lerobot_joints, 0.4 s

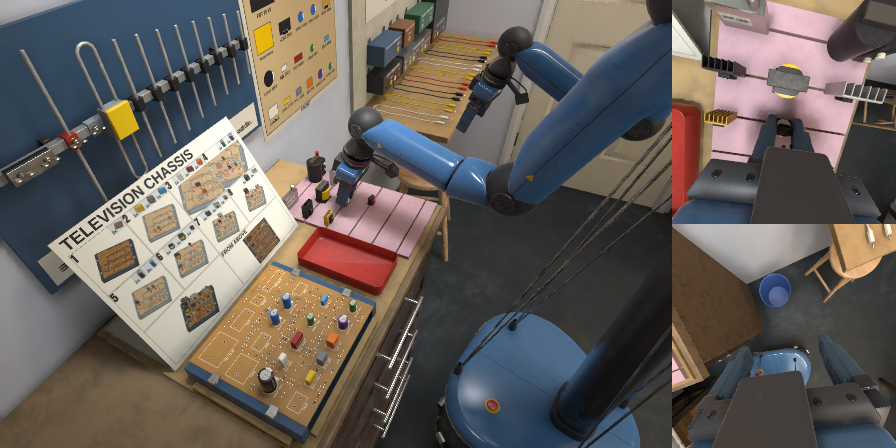R joints -10 -3 122 -3 -102 9, 456 -159 117, 30 0 -96, 0 -100 0, 94. L joints 1 15 86 -3 -86 11, 582 239 40, 25 5 -97, 21 -98 0, 24. Torso joints 811. Base. Camera 64 842 707, 49 -53 -69, -76 -64 -4
{"right_j1.pos": -10.3, "right_j2.pos": -2.9, "right_j3.pos": 121.5, "right_j4.pos": -3.0, "right_j5.pos": -101.6, "right_j6.pos": 9.0, "right_grip.pos": 100, "left_j1.pos": 1.4, "left_j2.pos": 14.7, "left_j3.pos": 86.1, "left_j4.pos": -2.7, "left_j5.pos": -86.2, "left_j6.pos": 10.5, "left_grip.pos": 25, "t1.pos": 811.0, "forward.pos": 0.0, "left.pos": 0.0, "turn_left.pos": 0.0}

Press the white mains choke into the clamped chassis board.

{"right_j1.pos": -10.3, "right_j2.pos": -3.0, "right_j3.pos": 121.6, "right_j4.pos": -3.0, "right_j5.pos": -101.6, "right_j6.pos": 9.0, "right_grip.pos": 100, "left_j1.pos": 3.2, "left_j2.pos": 14.2, "left_j3.pos": 93.0, "left_j4.pos": -2.3, "left_j5.pos": -92.6, "left_j6.pos": 8.6, "left_grip.pos": 0, "t1.pos": 811.0, "forward.pos": 0.0, "left.pos": 0.0, "turn_left.pos": 0.0}
